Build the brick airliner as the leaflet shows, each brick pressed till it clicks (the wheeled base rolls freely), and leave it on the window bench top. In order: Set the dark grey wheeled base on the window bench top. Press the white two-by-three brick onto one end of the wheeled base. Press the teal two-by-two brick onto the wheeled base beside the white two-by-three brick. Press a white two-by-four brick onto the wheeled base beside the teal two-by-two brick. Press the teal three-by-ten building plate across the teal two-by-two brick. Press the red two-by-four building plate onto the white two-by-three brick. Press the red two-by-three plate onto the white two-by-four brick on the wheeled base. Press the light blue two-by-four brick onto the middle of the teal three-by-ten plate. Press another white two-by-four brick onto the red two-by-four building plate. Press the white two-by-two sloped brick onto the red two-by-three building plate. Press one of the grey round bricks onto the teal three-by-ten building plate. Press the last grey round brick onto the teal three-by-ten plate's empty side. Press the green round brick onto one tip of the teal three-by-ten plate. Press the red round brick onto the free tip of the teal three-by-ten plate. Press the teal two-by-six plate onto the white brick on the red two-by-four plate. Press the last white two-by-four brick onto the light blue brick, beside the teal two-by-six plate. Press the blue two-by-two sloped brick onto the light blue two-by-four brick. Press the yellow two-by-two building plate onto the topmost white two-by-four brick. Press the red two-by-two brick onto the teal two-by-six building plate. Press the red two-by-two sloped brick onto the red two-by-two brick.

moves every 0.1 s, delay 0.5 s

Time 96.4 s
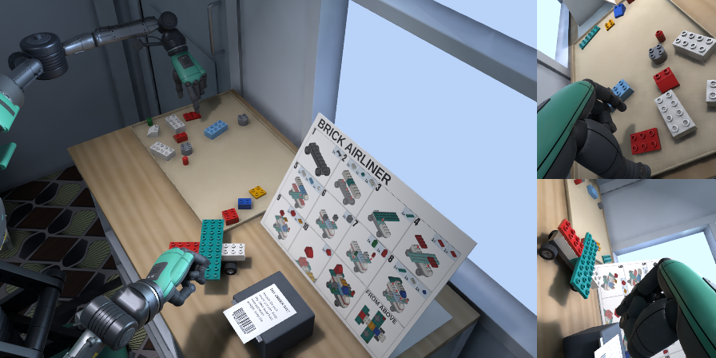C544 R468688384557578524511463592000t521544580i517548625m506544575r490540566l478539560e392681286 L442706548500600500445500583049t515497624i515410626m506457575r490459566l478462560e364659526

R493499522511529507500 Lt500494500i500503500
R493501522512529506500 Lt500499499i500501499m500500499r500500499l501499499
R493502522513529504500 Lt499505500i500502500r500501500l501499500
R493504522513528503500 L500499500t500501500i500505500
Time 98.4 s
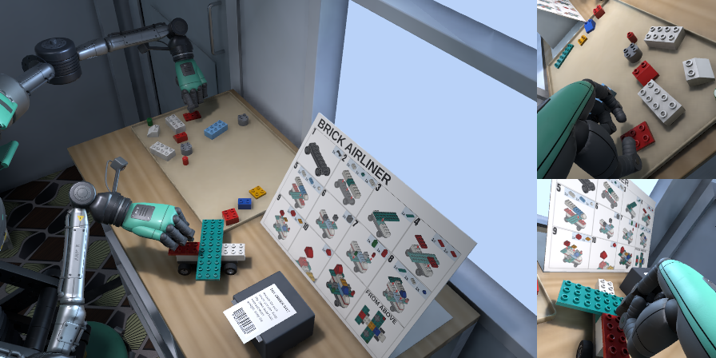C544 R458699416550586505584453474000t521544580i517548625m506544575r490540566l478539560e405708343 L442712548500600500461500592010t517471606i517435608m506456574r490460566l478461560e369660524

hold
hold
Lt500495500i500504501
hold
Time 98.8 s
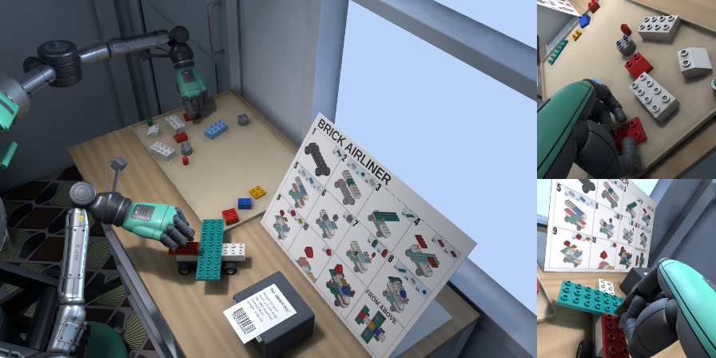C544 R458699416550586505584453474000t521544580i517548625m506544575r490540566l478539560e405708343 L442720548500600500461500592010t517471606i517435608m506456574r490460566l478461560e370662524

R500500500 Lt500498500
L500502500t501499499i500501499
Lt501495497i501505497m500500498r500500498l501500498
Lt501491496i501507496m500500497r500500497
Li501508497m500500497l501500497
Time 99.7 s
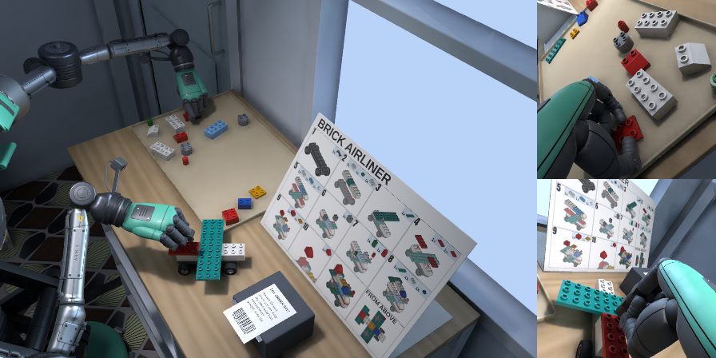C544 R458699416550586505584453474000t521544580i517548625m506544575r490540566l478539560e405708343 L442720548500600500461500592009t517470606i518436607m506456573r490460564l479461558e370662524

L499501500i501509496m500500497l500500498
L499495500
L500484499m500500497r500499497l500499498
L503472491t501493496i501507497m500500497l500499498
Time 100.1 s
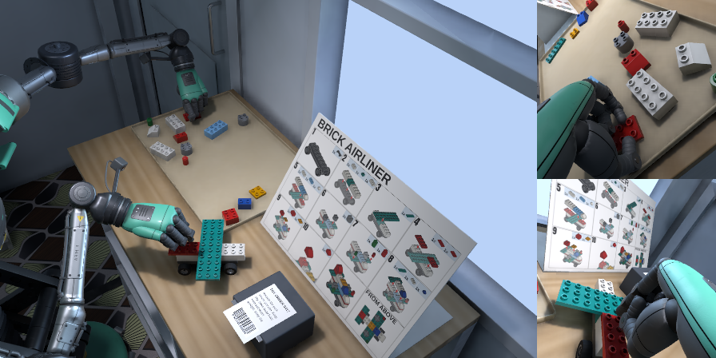C544 R458699416550586505584453474000t521544580i517548625m506544575r490540566l478539560e405708343 L442720548500600500461500592009t517470606i518437607m506456569r490460561l479461555e370662524

L506466478500502500500t501496498i501504499
L510468463500503500500t501497498i501503499m500499498r500499499l500499499
L514475451500504501500r500498499
L516482445500505501500m500499500
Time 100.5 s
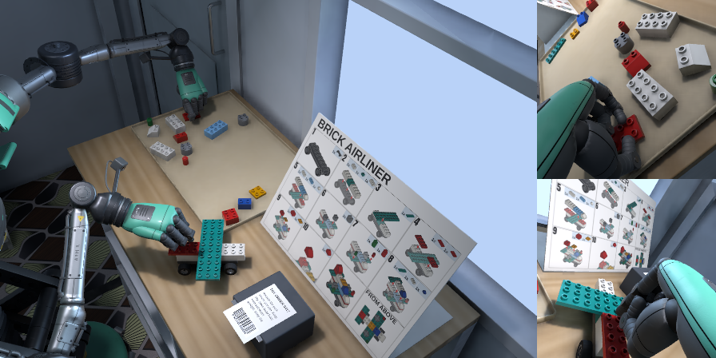C544 R458699416550586505584453474000t521544580i517548625m506544575r490540566l478539560e405708343 L442719548500600500461500592007t517469606i518437607m506456566r490460559l479461553e369662524

L516489442499505500500t500496498i500504498
L517493441499505500500t500495498i500505497
L517496441499505500500t501494498i501506497e511500497
L517498441499505500500t500495498i501505497m500500499e515499496
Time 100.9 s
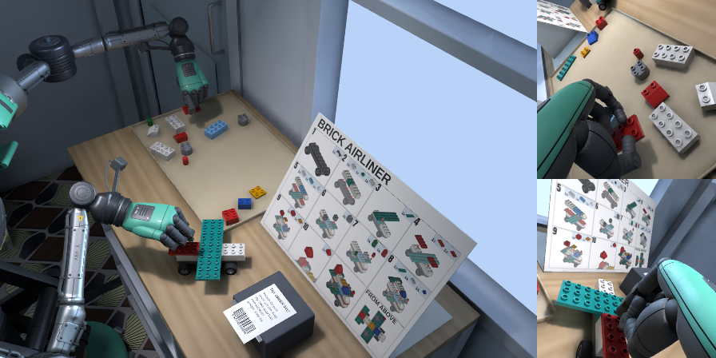C544 R458699416550586505584453474000t521544580i517548625m506544575r490540566l478539560e405708343 L446705534500600501464499593008t518469606i518437608m506455563r490459557l478459551e365658525

L517499441499505500500t500496498i501504498r499499499l500499499
L517500440500505500500t500497498
L517500441500505499500
L517500441500505499500m500500501r500500501l501500501
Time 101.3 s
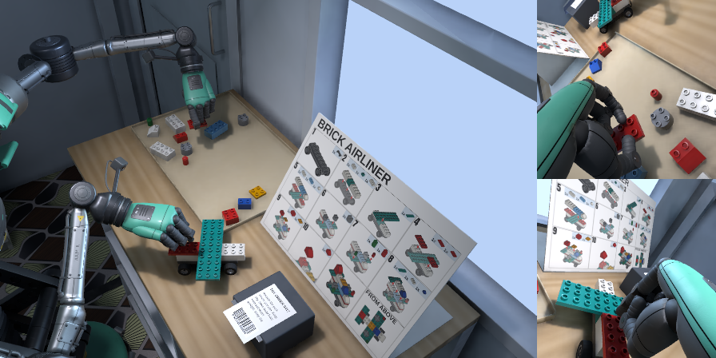C544 R458699416550586505584453474000t521544580i517548625m506544575r490540566l478539560e405708343 L452702513499600501470499595008t517469606i518437607m506455563r490458556l478459551e366659525

L517500441499505500500
L517500441499505500500
L517500442500505499500t500497499e532502479
L517499442500505499500e533500475
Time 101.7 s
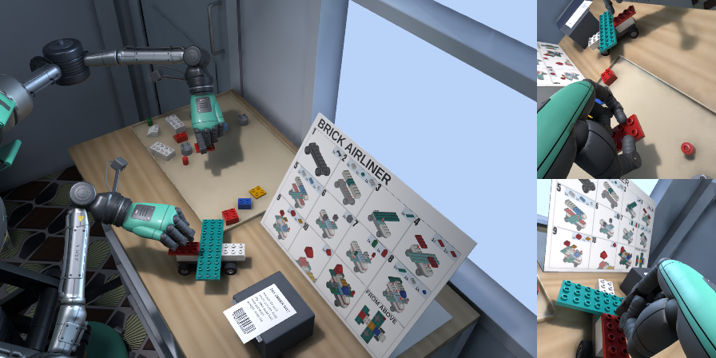C544 R458699416550586505584453474000t521544580i517548625m506544575r490540566l478539560e406708343 L460701485499600501478499598008t518469606i518437607m506455562r490457555l478458550e377660521

L517499441500505500500e533500471
L517500441499505500500t500495498i501505498e533501468
L517501442500505499500t500494497i501506497r500500499e532501465
L516500444500504499500t500493497l500500499e529500463
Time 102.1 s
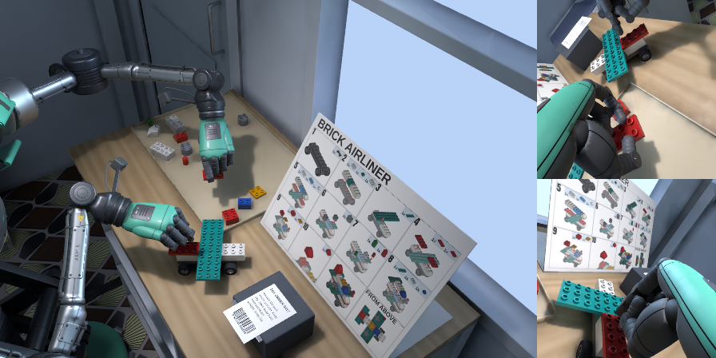C544 R458699416550586505584453474000t521544580i517548625m506544575r490540566l478539560e406708343 L468701460499600500486499599008t518469606i518437607m506455563r490457557l478458552e391662513

L515499448500504499500i501507496e525499463
L512502459499503499500t501491496i502508496m500500499e520500468
L508507472499502500500
L504507485500501500500t501490496i502509496
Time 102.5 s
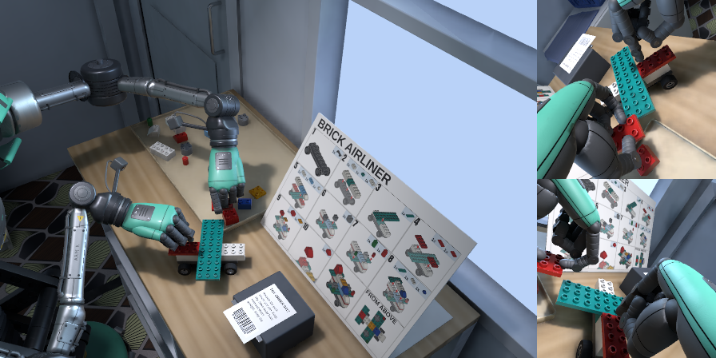C544 R458699416550586505584453474000t521544580i517548625m506544575r490540566l478539560e405708343 L475702435499600501493499600008t518469606i518437607m506455563r490457557l478458552e405662500

L501504494t500493497i500507497
Lt500495498i500505498
L500499500499500499500
Lt501496498
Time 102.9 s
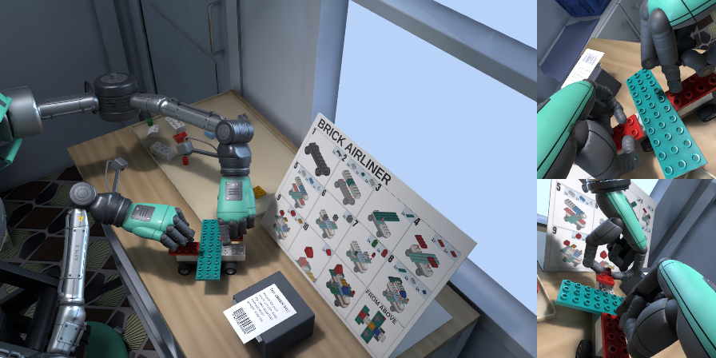C544 R458699416550586505584453474000t521544580i517548625m506544575r490540566l478539560e405708343 L480703417499600500498500600008t517469606i519437607m506455563r490457556l478458551e414662486

Lm500500501
L499502500500501500500l500500501
L499505499499502500500r500500501
R500500500500501500500 L499506499
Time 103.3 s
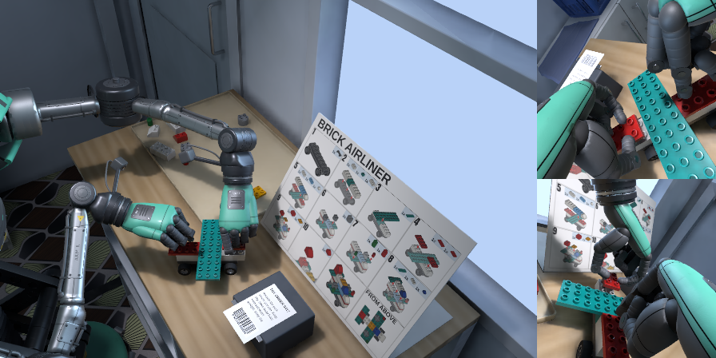C544 R458699416550586505584453474000t521544580i517548625m506544575r490540566l478539560e405708343 L481704416499600501498499600008t517469607i518437607m506455562r490457556l478458551e414663485

R500501500 L499505499
R500502500
R499503500 L499501500
hold
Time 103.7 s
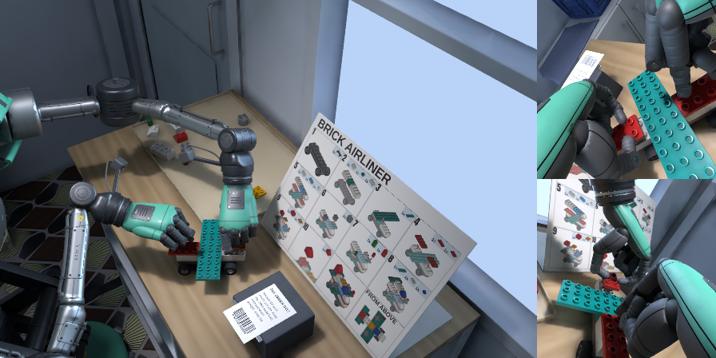C544 R458699416550586505584453474000t521544580i517548625m506544575r490540566l478539560e405708343 L481704416500600500499500600008t517469607i518437607m506455563r490457556l478458551e414663485

R500502500 L499500500
R500502500 L499500500
R500502500 L499501500
R500502500 L499501500
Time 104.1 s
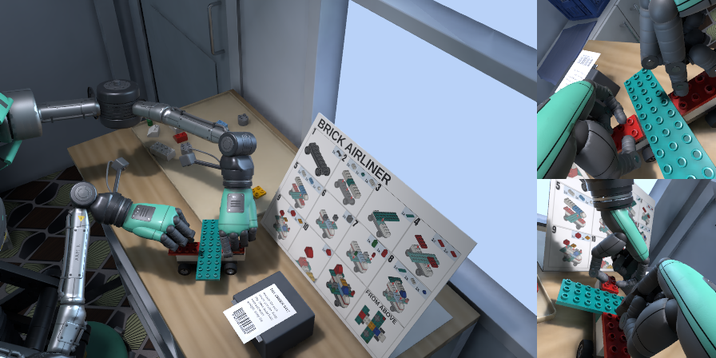C544 R458700416550586504584453474000t521544580i517548625m506544575r490540566l478539560e405708343 L481706415500600499500501600008t517469607i518437607m506455563r490457557l478458552e414664485

R500502500
R500502500 L500501500
R500502500 L500501501
R499502500
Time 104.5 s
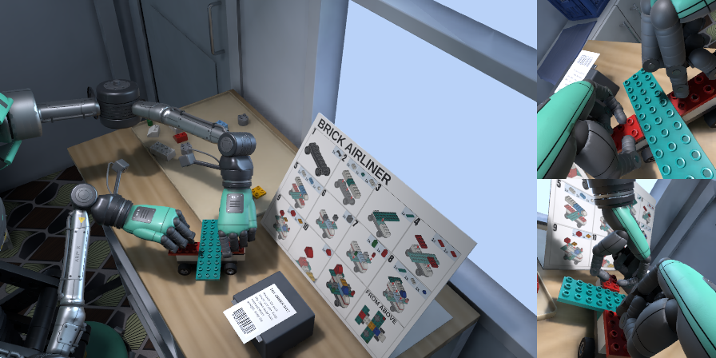C544 R458701416550586504584453474000t521544580i517548625m506544575r490540566l478539560e405708343 L480707415500600499500501600008t517469607i518437607m506455563r490457557l478458552e414665485

R499502500 L500501500
R500502500 Lt500495498r500500499
Lt500494497i501506497
Lt500493497i501507497l501500499
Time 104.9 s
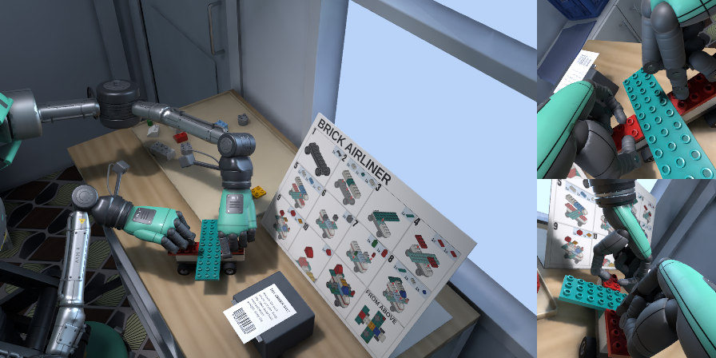C544 R458702416550586504584453474000t521544580i517548625m506544575r490540566l478539560e404709343 L480707415500600499500501600008t517469607i518437607m506455563r490457557l478458552e414665485

Lt501492497i502508497
Lt501491496i502509496
R500501500 Lt501490496m500500499
R500504500 L500502500
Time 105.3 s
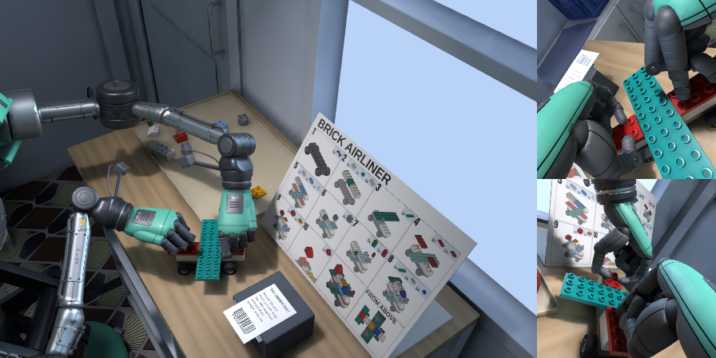C544 R458703416550586504584453474000t521544580i517548625m506544575r490540566l478539560e404709342 L480707415500600499500501600008t517469606i518437607m506455563r490457556l478458552e414665485

R500505500 L500504500
L500507500
R500504500 L500509500
L500511500
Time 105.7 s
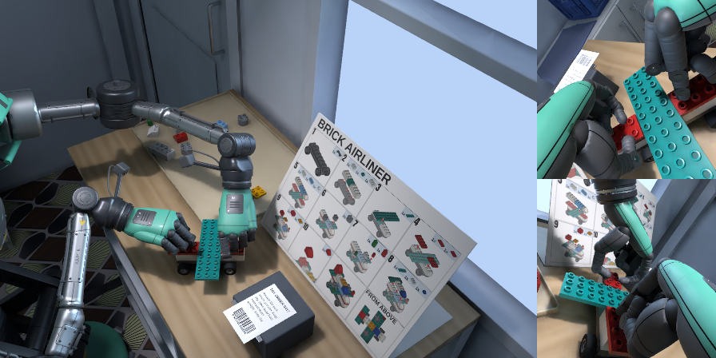C544 R458703416550586504584453474000t521544580i517548625m506544575r490540566l478539560e404709342 L480707415500600499500501600008t517469606i518437608m506455563r490457556l478458551e414665485

R501504500 L500513500
Ri501497499 L500515500
R502505500 L500518500
Ri501496499 L500519500
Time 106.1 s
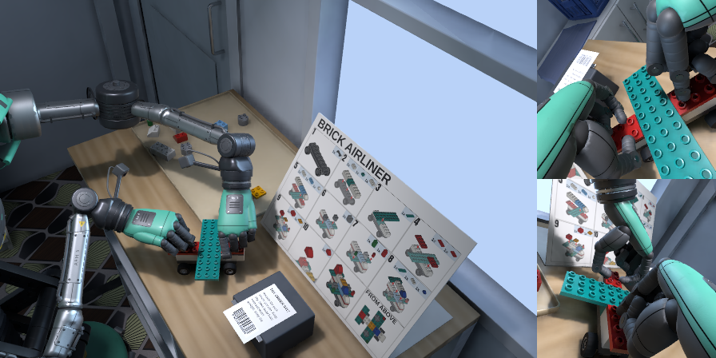C544 R458704416551586505584452473000t521544580i517549625m506544575r490540566l478539560e404709342 L480708415500600499500501600008t517469606i518437607m506455562r490457556l478458551e414665485

L500520500
R503505500
R503504500i500495498 L501515500
R503503500 L500505500501501501500
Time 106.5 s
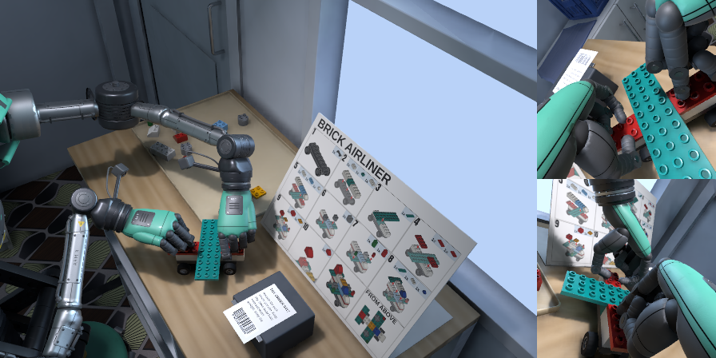C544 R457704416551586505583452473000t521544580i517550625m506544575r490540566l478539560e403709342 L480708416501600498500502600008t517469605i518437606m506455562r490457556l478458551e414666485

R503500500 L501500500
R501496500i500497499 L501500500
R500495501i500497499
hold
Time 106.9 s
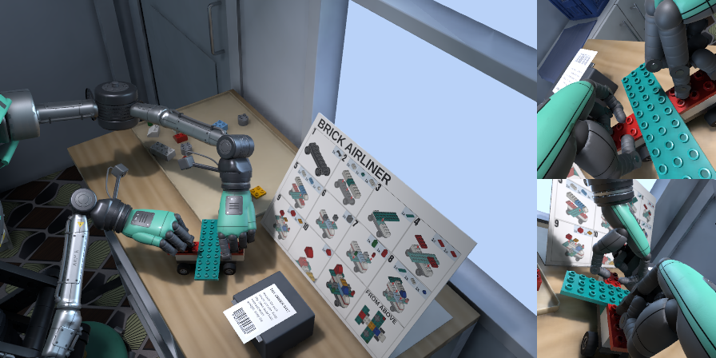C544 R457704416551586505583452473000t521544580i517550625m506544575r490540566l478539560e403709342 L480708416501600498500502600008t517469605i518436606m506455562r490457556l478458551e414666485

R500498500i500501500
Ri500502501
hold
R500494499500499500500 L500501500t500495498i500505498
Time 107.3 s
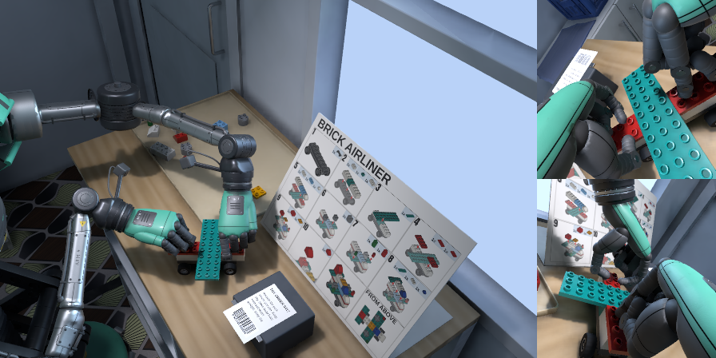C544 R458703416550586504584453474000t521544580i518544623m506544575r490540566l478539560e404709343 L480708416500600499500501600008t517469606i518437608m506455562r490457556l478458551e414666485

R500483498499497501500i499502501e508493500 L500500500t500500501i500501500
R502475494496492502500e512489493 Lt500501500i500499500
R504473488492485503500e511487482 L500499500t500502500i500498500
R505476482489478503500e508487469 L500494502500499500500
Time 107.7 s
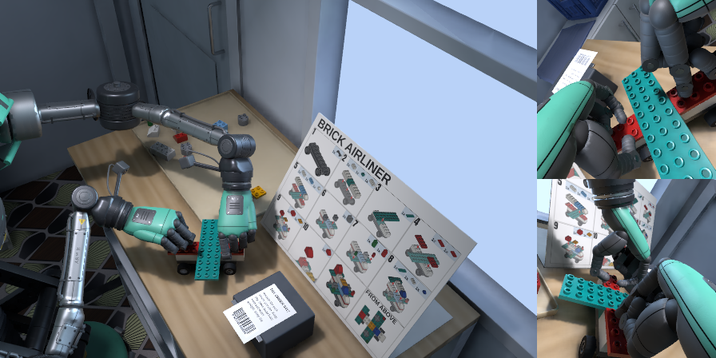C544 R458702416550586504584453474000t521544580i518545624m506544575r490540566l478539560e404709343 L480708416500600499500501600007t517469606i518437608m506455562r490457556l478458551e414666485

R504482479487475502500 L499486506t500502500e497491507
R504488478486473501500 L497484518500496500500m500501502r500501502l500501501e493491517
R505492478486472500500 L495490536500492500500m500501506r500501504l500502504e484495530
R505496479486472498500 L492497551500489500500m500500507l501503504e476499538
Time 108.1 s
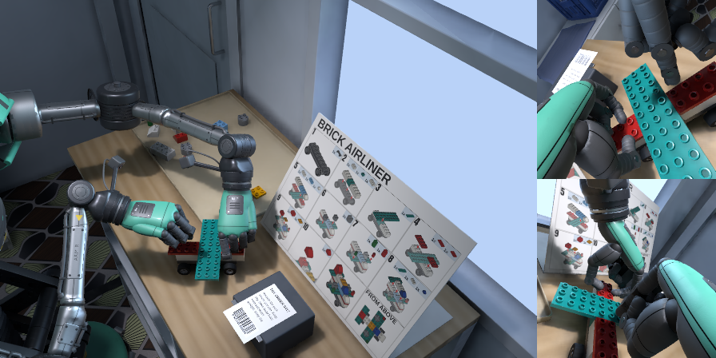C544 R458695414548587505587453483000t521544580i517547624m506544575r490540566l478539560e407706342 L480708416500600499500501600008t517469607i518436608m506455562r490457556l478458551e414666485

R504497479487473496500 L491499559500488500500m500499507r500501506l501502505e470500540
R503499478488473494500 L490500561500488500500m500500506l500500503e469499537
R504501477489473493500 L491500561500488501500m500501505r500500504l500500503e468498533
R504502477489472492500 L491500561500487501500r500500502l500500503
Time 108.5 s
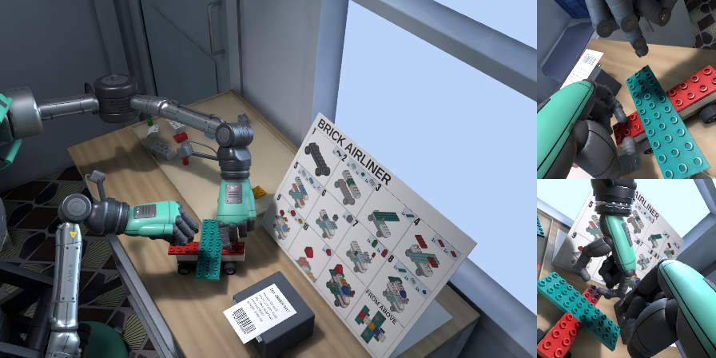C544 R461688404544590505585457529000t521544580i517547624m506544575r490540566l478539560e409700322 L479703423500600499494501600010t517471606i518435608m506456564r490458558l478459552e411663492

R504502478490472491500 L491500561501487501500r500500502l500500502
R504502478492472490500 L491500561501487500500
R504502477493472489500 L491500561501487500500
R504503477495474489500 L491500561500487501500r500501501l501500501
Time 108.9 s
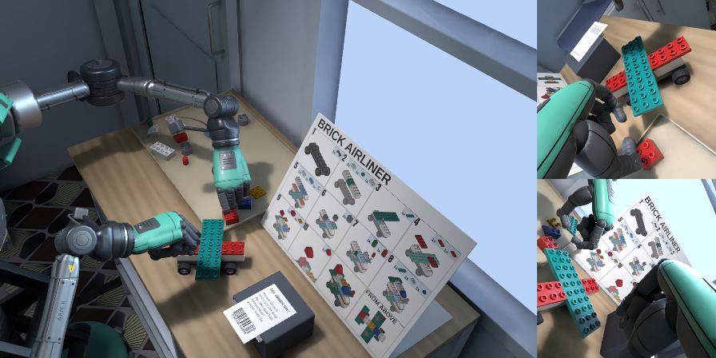C544 R462687395550587507562459567000t521544580i517547624m506544575r490540566l478539560e402692302 L475703449501600499477501597010t517471606i518435608m506456573r490459563l478461557e397662508

R504502478497476489500 L492500561500488501500e475493513
R504503482498480491500 L492500561501488500500
R503504487499484493500 L492500562501487500500
R501504493500490495500 L491501562500487500500
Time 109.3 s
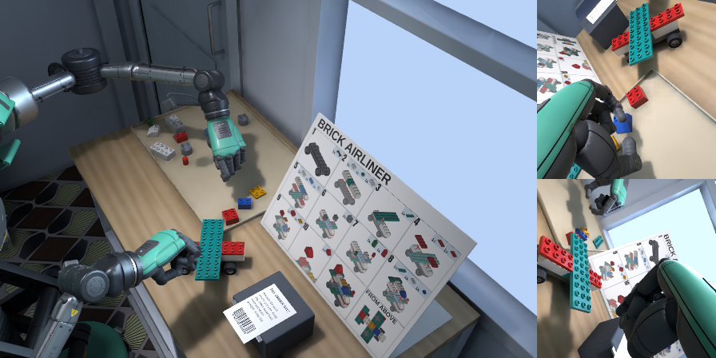C544 R464687387558580518524463590000t521544580i517547624m506544575r490540566l478539560e391680286 L472703475501600500458501591010t517471606i518435608m506457574r490459565l478461559e383662518

R500502497500495498500 L491503561500487501500
R500501500 L492506558501488500500
L493512551501490500500
L494517539501492500500
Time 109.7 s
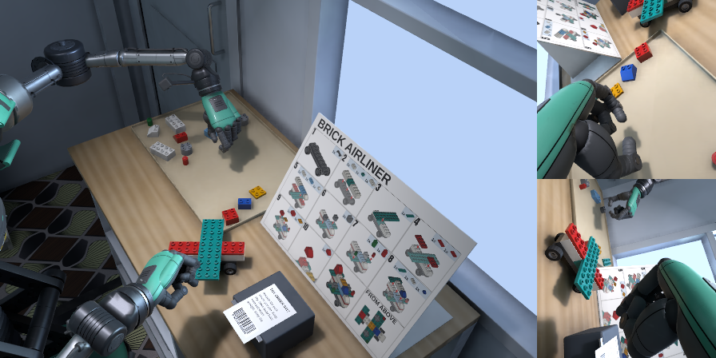C544 R466688379561572533492465593000t521544580i517547624m506544575r490540566l478539560e385675280 L468703500501600500442501582010t517471606i518435608m506457574r490460566l479461560e373660523

L497519524500495500500
L498516511500497500500
L500508503
L500502500501500500500
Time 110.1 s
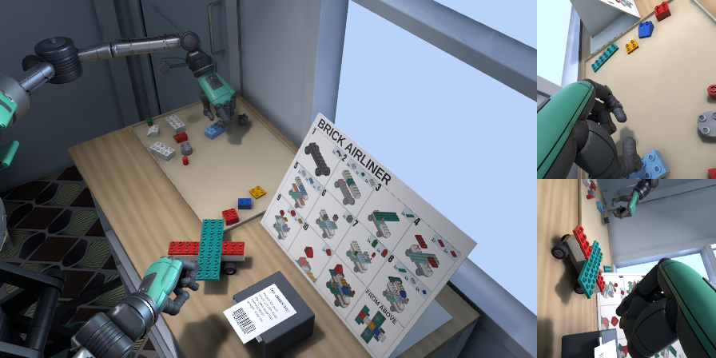C544 R466688379561571535487465593000t521544580i517547624m506544575r490540566l478539560e385675280 L464706525500600500429501570010t517471606i518435608m506457574r490460566l479461560e369660524

hold
hold
hold
L499505499500499500500
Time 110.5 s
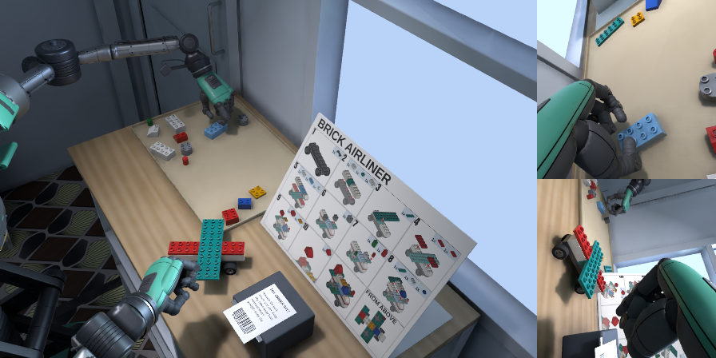C544 R466688379561571535487465593000t521544580i517547624m506544575r490540566l478539560e385675280 L463712532500600499425501567010t517471607i518435608m506457574r490460566l479461560e368661524

L497510498500498500500
L497512498
L499511499500499500500
hold
L500502501
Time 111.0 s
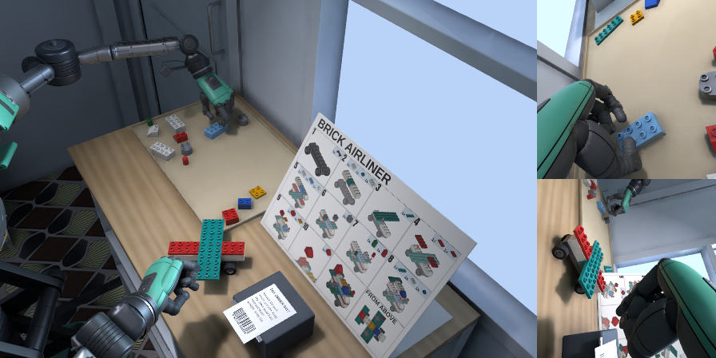C544 R466688379561571535487465593000t521544580i517547624m506544575r490540566l478539560e385675280 L463712531500600500426500567010t517471607i518435608m506457574r490460566l479461560e368661524

hold
Li499499501
Lt501497500i500502501
L500501500t500495500i500504501
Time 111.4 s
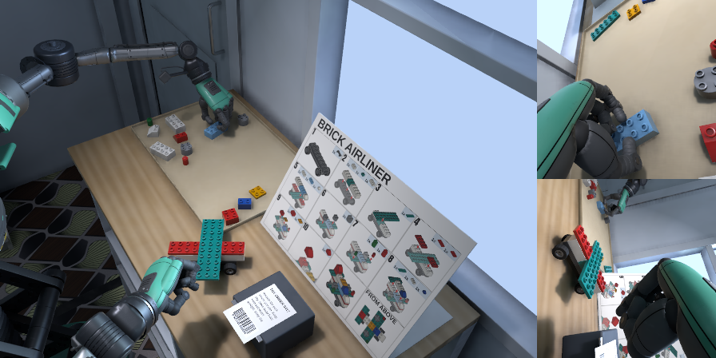C544 R466688379561571535487465593000t521544580i517547624m506544575r490540566l478539560e385675280 L463717531500600500424500565010t517471606i518435607m506457574r490460566l479461560e367662525

hold
Lt500499499i500501499
Lt501496497i501504497m500500498r500499498l500500498
Lt501492496i501508496m500500497r500500497
Lt501491496i502509496l501500497
Lm500500497r500500497l501500497
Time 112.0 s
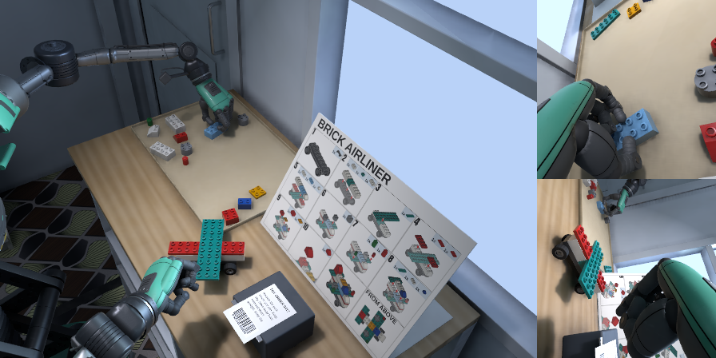C544 R466688379561571535487465593000t521544580i517547624m506544575r490540566l478539560e385675280 L463716531500600500424500565008t518470607i518436608m506457574r490460566l479461560e367662525

Lt500490496m500500497r500500497
Lm500500497r500500497l500500498
Lm500500497r500500497l500500498
hold
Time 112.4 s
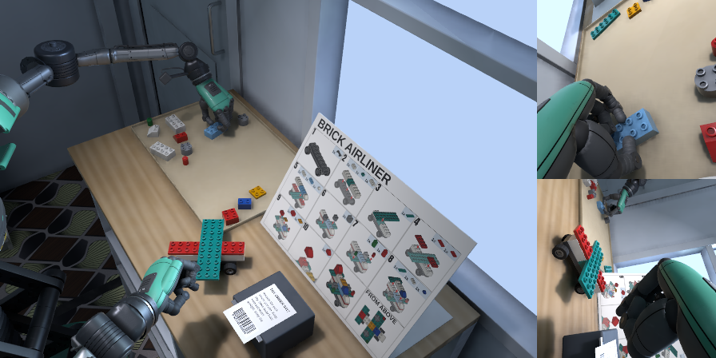C544 R466688379561571535487465593000t521544580i517547624m506544575r490540566l478539560e385675280 L463717531500600500424500565008t518470606i518436607m506457572r490460564l479461558e367662525

L499498499m500500497r500499497l500499498
L499488498
L500476495500501500500t500493496i501508497m500500497l500499498e498492501
L502467484500504500500m500499498r499499498l500499498e501489501
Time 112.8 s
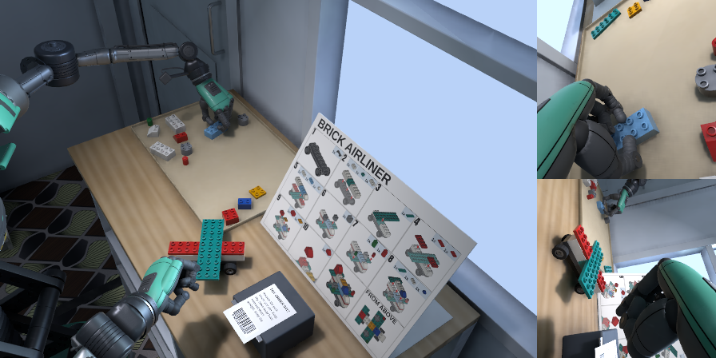C544 R466688379561571535487465593000t521544580i517547624m506544575r490540566l478539560e385675280 L463717531500600500424500565008t518469606i518436607m506457568r491460561l479461555e367662525

L503465469500507500500m500499498
L504471454500510500500t500492496r499499499l500499499
L504478444500512500500
L504486439500513501500i502508496m500499499r500498499
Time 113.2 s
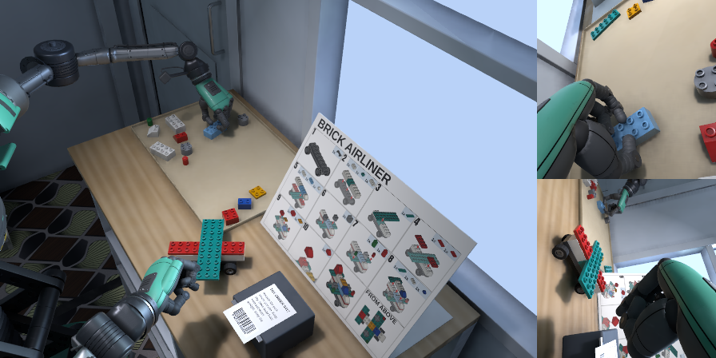C544 R466688379561571535487465593000t521544580i517547624m506544575r490540566l478539560e385675280 L463714531500600500424500565007t518469607i518437607m507456565r491459558l479460553e367660525

L504491438499513501500
L505495437499513500500t501491496i502509496
L505497437499513500500i501509496
L505498437500514500500e523501490
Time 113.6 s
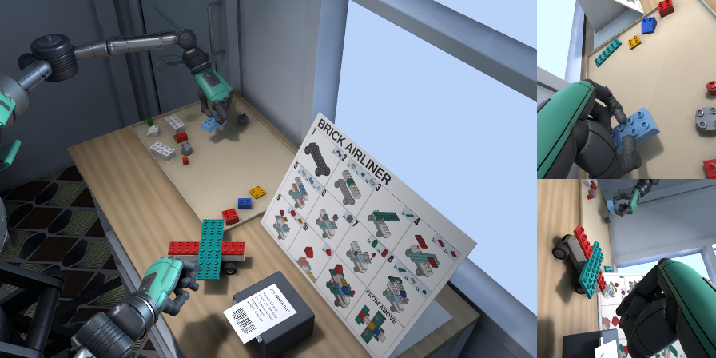C544 R466688379561571535487465593000t521544580i517547624m506544575r490540566l478539560e385676280 L464701516500600500432500573007t518469606i518437608m507456563r490459556l478459551e368658525

L505499438500514500500t500490496
L505499438500513500500
L504501438499513500500t500491496
L504500437499514500500t500495498i501506498
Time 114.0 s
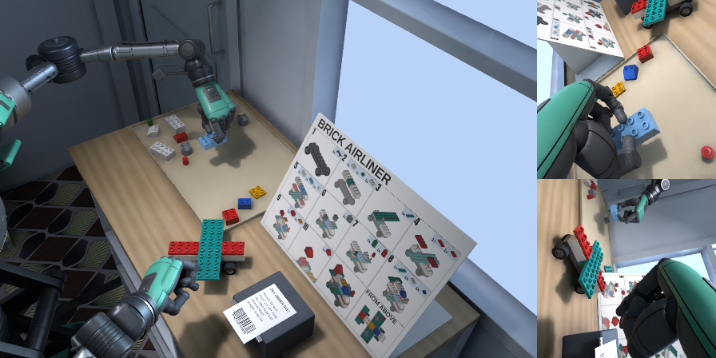C544 R466688379561571535487465593000t521544580i517547624m506544575r490540566l478539560e385676280 L466697490500600500447500585008t518469606i518437608m506455562r490457556l478458551e375659522

L505500438499514500500t500496498i501505498e533502475
L505499438500513500500m500501501r500500501e534500471
L505499439500513499500t500495498i501505497e532501468
L504500442500512499500e530501466
